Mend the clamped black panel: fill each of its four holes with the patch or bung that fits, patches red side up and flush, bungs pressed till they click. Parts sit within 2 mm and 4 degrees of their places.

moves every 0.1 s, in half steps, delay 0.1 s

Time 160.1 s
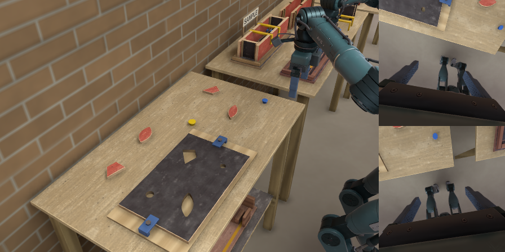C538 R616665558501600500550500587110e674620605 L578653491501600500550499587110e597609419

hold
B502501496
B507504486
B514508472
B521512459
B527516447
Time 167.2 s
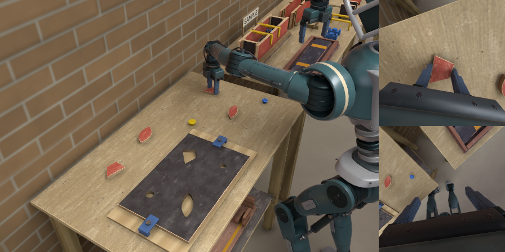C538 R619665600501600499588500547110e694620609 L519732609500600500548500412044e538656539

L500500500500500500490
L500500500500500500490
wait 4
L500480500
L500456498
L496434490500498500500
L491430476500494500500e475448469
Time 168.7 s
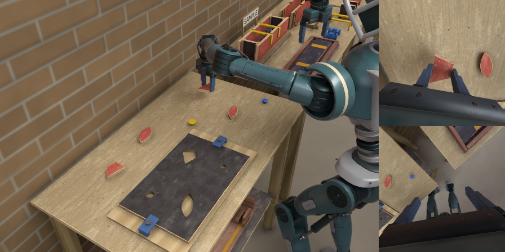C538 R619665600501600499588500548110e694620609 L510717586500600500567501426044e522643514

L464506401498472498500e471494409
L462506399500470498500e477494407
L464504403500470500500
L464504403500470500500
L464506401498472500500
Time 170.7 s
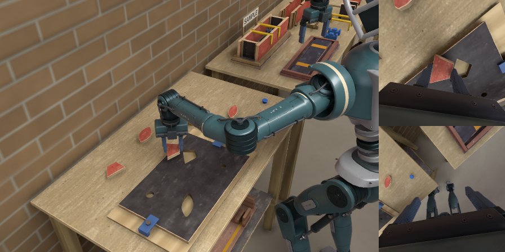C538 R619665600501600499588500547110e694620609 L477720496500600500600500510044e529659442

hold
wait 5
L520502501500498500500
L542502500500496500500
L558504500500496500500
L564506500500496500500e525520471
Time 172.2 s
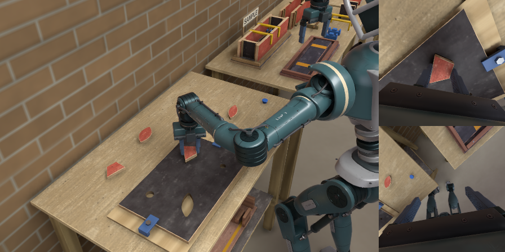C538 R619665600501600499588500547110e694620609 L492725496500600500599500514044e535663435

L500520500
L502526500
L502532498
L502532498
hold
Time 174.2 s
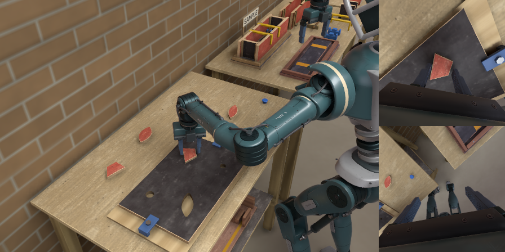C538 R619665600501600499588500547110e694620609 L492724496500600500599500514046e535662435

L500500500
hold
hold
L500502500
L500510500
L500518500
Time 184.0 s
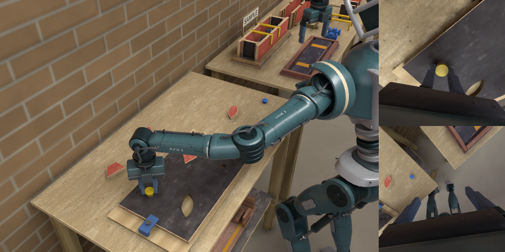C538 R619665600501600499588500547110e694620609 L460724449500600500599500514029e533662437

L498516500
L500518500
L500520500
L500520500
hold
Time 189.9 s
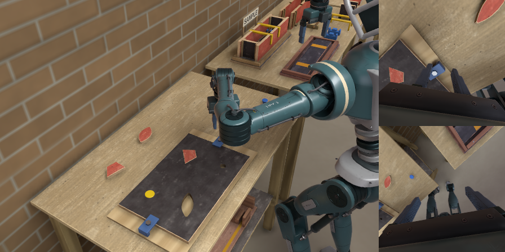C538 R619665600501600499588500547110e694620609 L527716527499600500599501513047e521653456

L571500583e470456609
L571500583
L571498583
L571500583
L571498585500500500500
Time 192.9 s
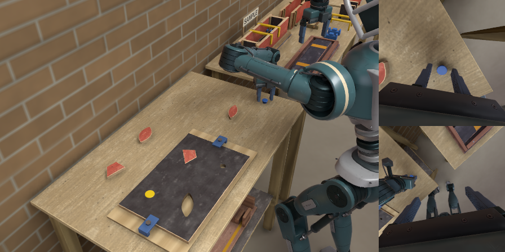C538 R619665600501600499588500547110e694620609 L575730586500600500599500513047e531647532

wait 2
L500500500500500500460
L500500500500500500460
L500500500500500500460
L500500500500500500462
hold
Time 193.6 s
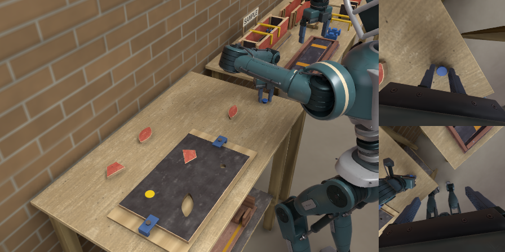C538 R619665600501600499588500547110e694620609 L575731586500600500599500513025e531647532

hold
hold
hold
L500480500e502482500
L500458498
L496440490
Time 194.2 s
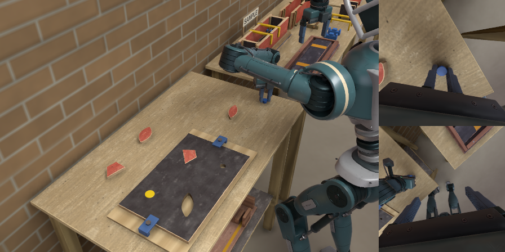C538 R619665600501600499588500548110e694620609 L575728586500600500599500513024e531644531

L489432478
L474452451
L461480425
L453498410e459496412
L451502408e463498405
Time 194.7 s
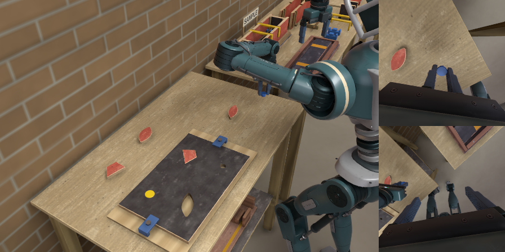C538 R619665600500600499588500547110e694620609 L569716573500600501599500513024e523639514

L453504410e466506397
L453504410e472514391
L451504408e482518387
L451504410e490524380
L453504410e501530374
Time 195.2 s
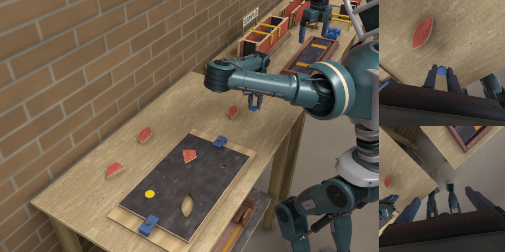C538 R619665600500600499588500547110e694620609 L555717548500600501599500513024e516643483

L453506408
L451504410
L451504410
L453504410
L451504410500500500500
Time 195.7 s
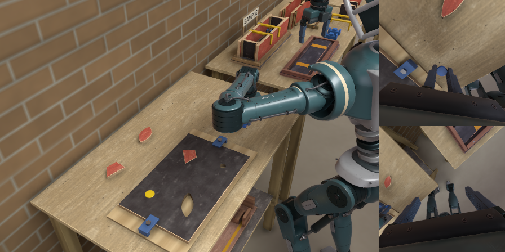C538 R619665600500600499588500547110e694620609 L542718523500600501599500513024e526657447

L451504410
L451504408
L451504408498500500500e585538427
L451504412e580534441
L455504420
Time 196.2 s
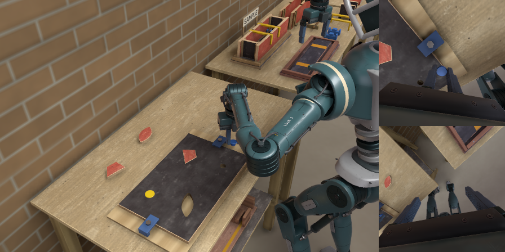C538 R619665600500600499588500547110e694620609 L529718498500600501599500513024e549669424

L461504429
L472502449
L481502467
R500500500 L491500484
hold
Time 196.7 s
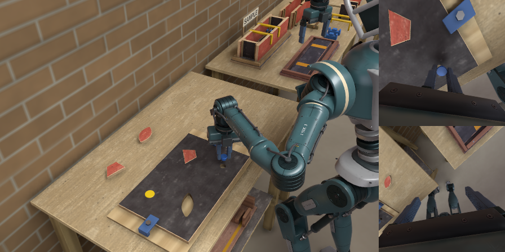C538 R619665600501600499588500547110e694620609 L521719483500600500599500513024e558669418

hold
hold
hold
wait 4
L500510494e508506496
L500520488e514510495
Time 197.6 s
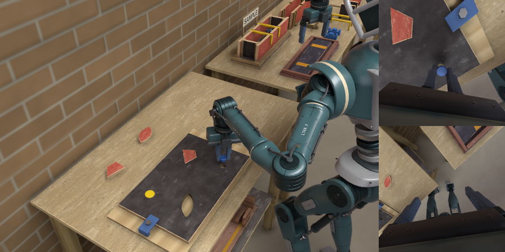C538 R619665600501600499588500547110e694620609 L521720482500600500599500513024e558670418

L498520490
L500518496
L500516500
L500514500
L500514500
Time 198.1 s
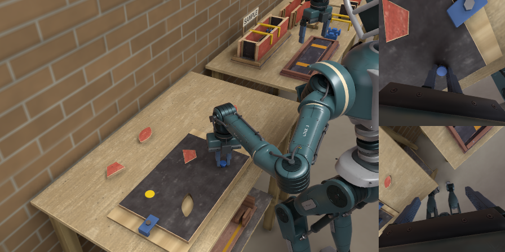C538 R619665600500600499588500547110e694620609 L521725481500600500599500513024e560670417

L500516500
L500520500
L500524500
L500522500
hold
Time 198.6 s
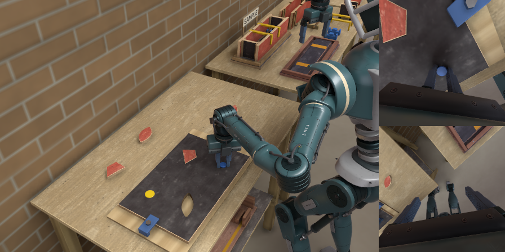C538 R620665600500600499588500548110e694620609 L521726481499600500599501513024e559670417

hold
hold
L500512500e504508500
L500504500502500498510
L500502500502500500507
hold
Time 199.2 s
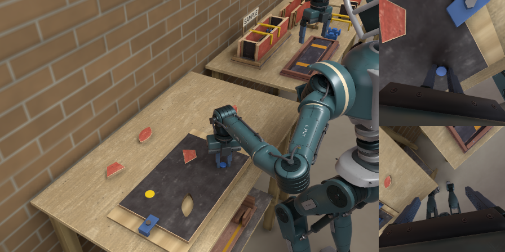C538 R620665600500600499588500547110e694620609 L521726481500600500599500513031e560671417

hold
hold
L498492500
L500482500
L500484500
L500492500
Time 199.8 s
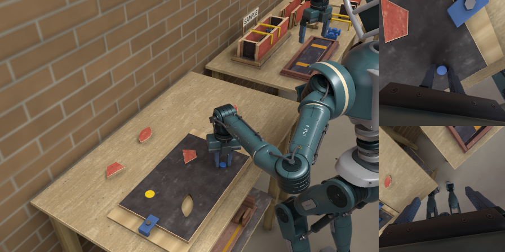C538 R619665600501600499588500547110e694620609 L521724481499600501599501513031e560670417

hold
hold
L500500500500500500478
hold
hold
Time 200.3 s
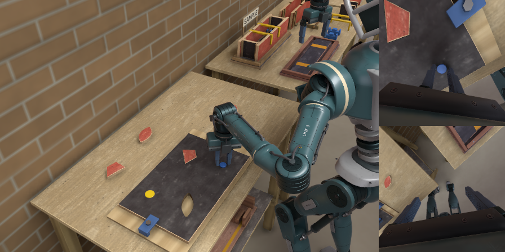C538 R619665600501600499588500547110e694620609 L521723481499600500599500513015e560670417

hold
L500502500
L500510500
L500518500
L500522500e500506502
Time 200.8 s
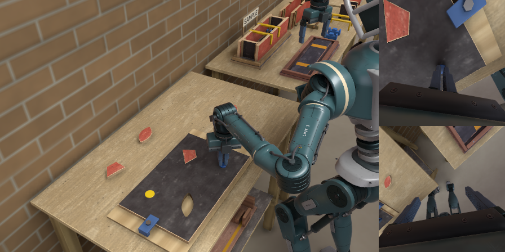C538 R620665600500600499588500547110e694620609 L521724481499600500599501513007e560670417

L500530500e502510502
L500538500
L500540500
L500536500
hold
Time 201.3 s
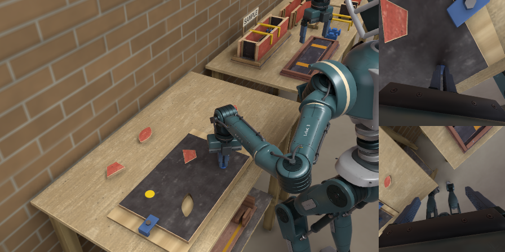C538 R620665600500600499588500547110e694620609 L521726481498600500599502513007e560670417

hold
L500516500
L502494502
L503460516500502498500e486500507
L509432538500506500540e465496517
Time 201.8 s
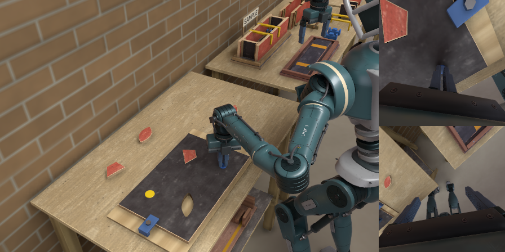C538 R619665600501600499588500547110e694620609 L522720483500600500599500512007e558670418

L515448569500510500540e439488532
L517478591500514500540e418478549
L518494601500516500539e410468563
L520498603500514500500e411466573
L520500603500514500500
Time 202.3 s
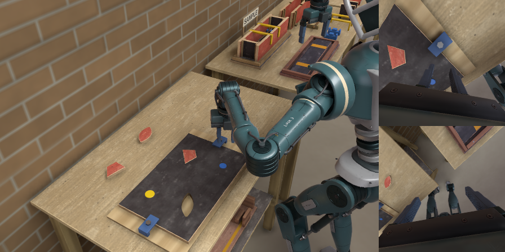C538 R619665600501600499588500547110e694620609 L526715506500600500600500500047e537664433

L520500603502516500500
L520500603502516500500
L520498603500516500500
L520498603500516500500
L520500603502514500500
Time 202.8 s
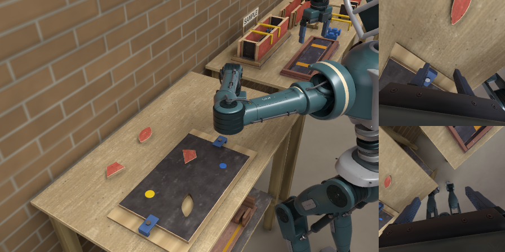C538 R619665600501600499588500547110e694620609 L532715535500600499599500485059e519650462

L520500605502514500500
L520500603500516500500e488464612
L519498595502514500500e498470600
L515498583502512500500
L512498560502510500500
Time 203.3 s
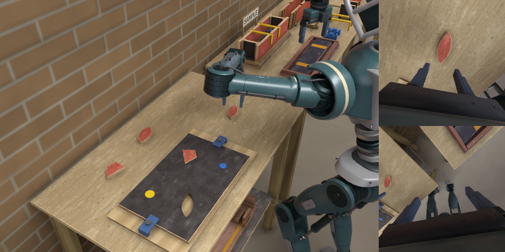C538 R620665600501600499588500547110e694620609 L537715563500600500596500472059e517642492

L507500538500506500500
L503500518
hold
L500500500
hold
hold
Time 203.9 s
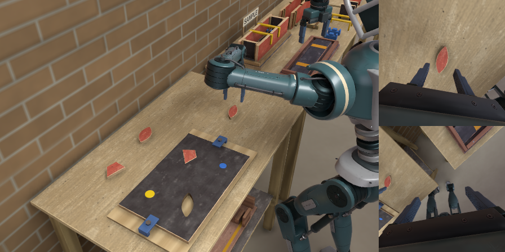C538 R619665600501600499588500547110e694620609 L538715567500600500595500470059e517641497

hold
hold
L498500498
L498500498500502500500
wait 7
L502522500
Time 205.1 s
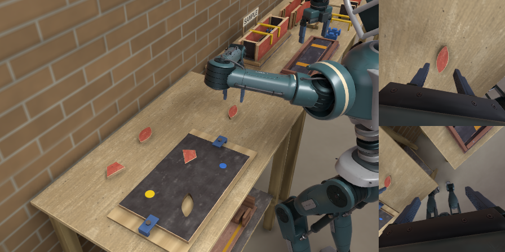C538 R619665600501600499588500547110e694620609 L538715566500600500595500469059e517642497

L502544500500498500500
L500556502
L500558502
L500550500e501512514
L500534500
